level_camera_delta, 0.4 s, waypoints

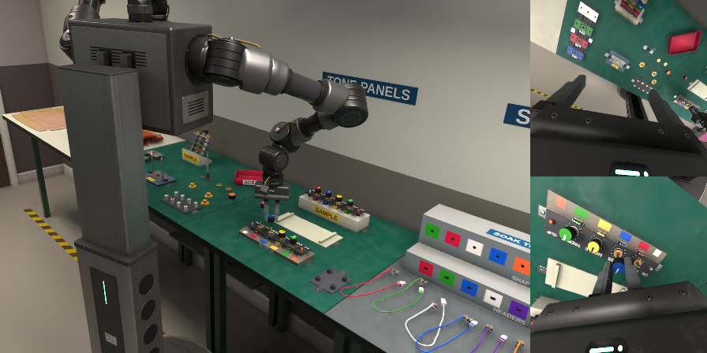R 41 683 1313, 0 100 0, -100 0 9, 22. L -430 257 1892, 0 100 0, 88 0 -47, 110. Base. Camera 778, 1 38 93, 100 -3 0

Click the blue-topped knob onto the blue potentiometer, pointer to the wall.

R501516499500500500478 L500500500 B500500500
